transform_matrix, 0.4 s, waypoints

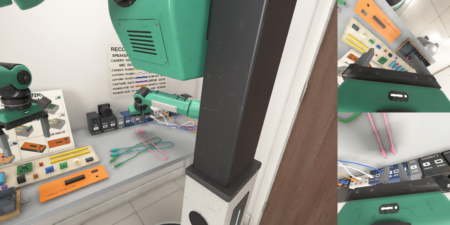R 512 -175 81, 47 -16 -87, 33 94 0, 26. L 367 343 212, 0 0 -100, -41 91 0, 110. Base. Camera -291 397 548, 64 -66 -39, -70 -71 5
right matrix: -0.818 0.330 0.470 0.512 0.287 0.944 -0.164 -0.175 -0.498 0.000 -0.867 0.081; gripper: 0.026
left matrix: -0.913 -0.407 0.002 0.367 -0.407 0.913 0.002 0.343 -0.002 0.001 -1.000 0.212; gripper: 0.110
base: 0.000 0.000 0.000

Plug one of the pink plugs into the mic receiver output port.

right matrix: -0.817 0.339 0.467 0.508 0.293 0.941 -0.170 -0.168 -0.497 -0.002 -0.868 0.014
left matrix: -0.913 -0.407 0.001 0.368 -0.407 0.913 0.003 0.342 -0.002 0.002 -1.000 0.212
